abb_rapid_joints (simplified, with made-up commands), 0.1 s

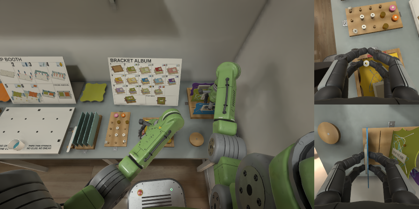R joints 18 -9 69 48 52 -137 39, 499 -331 134, 0 0 -100, 100 -9 0, 3, tips 19 -9 146, 18 10 147, -18 10 147, -18 -9 147. L joints -47 -19 62 51 26 -142 -101, 393 40 74, 16 52 -84, 96 -29 0, 0, tips 18 9 145, 18 -6 144, -18 -14 146, -18 13 146. Torso joints 764. Base. Head -5 57. Camera 103 -7 798, 54 -5 -84, -9 -100 0
T_ROB_R: MoveAbsJ [17.6,-9.3,68.5,48.2,51.6,-137.0,39.4], v10, fine, tool0;
T_ROB_R: g_MoveTo 2.9;
T_ROB_R: Set_thumb [18.5,-9.3,146.5];
T_ROB_R: Set_index [18.4,9.6,146.6];
T_ROB_R: Set_middle [-18.4,9.8,146.7];
T_ROB_R: Set_ring [-18.4,-9.1,147.0];
T_ROB_L: MoveAbsJ [-46.7,-18.6,62.4,51.2,25.6,-142.4,-101.3], v10, fine, tool0;
T_ROB_L: g_MoveTo 0.0;
T_ROB_L: Set_thumb [18.4,8.6,144.5];
T_ROB_L: Set_index [18.4,-5.8,143.6];
T_ROB_L: Set_middle [-18.4,-13.7,145.8];
T_ROB_L: Set_ring [-18.4,12.9,146.0];
Set_torso [764.3];
Set_base [0.0,0.0,0.0];
Set_head [-5.1,56.9];

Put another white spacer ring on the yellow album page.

T_ROB_R: g_MoveTo 0.0;
T_ROB_R: Set_thumb [18.5,1.9,141.1];
T_ROB_R: Set_index [18.4,-7.7,138.2];
T_ROB_R: Set_middle [-18.4,-8.5,138.1];
T_ROB_R: Set_ring [-18.4,9.2,138.4];
T_ROB_L: MoveAbsJ [-46.6,-18.4,61.6,51.3,24.9,-141.3,-101.8], v40, fine, tool0;
T_ROB_L: g_MoveTo 4.8;
T_ROB_L: Set_thumb [18.4,11.4,145.7];
T_ROB_L: Set_index [18.4,-9.6,145.0];
T_ROB_L: Set_middle [-18.4,-10.3,144.6];
T_ROB_L: Set_ring [-18.4,9.4,144.7];
Set_base [-0.1,0.0,0.0];
